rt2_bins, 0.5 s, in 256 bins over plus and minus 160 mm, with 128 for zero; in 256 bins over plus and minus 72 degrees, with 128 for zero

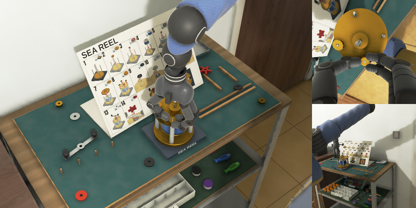R 590 -3 135, 1 1 -100, -93 -37 -1, 10, tips 0 -18 158, 15 14 160, -15 15 160. Base. Camera 54 594 1039, 49 -49 -72, -70 -72 1

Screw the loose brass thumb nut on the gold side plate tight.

0 128 127 128 128 128 87 255 128 128 128 128 129 128 128 127 127 128 128 128
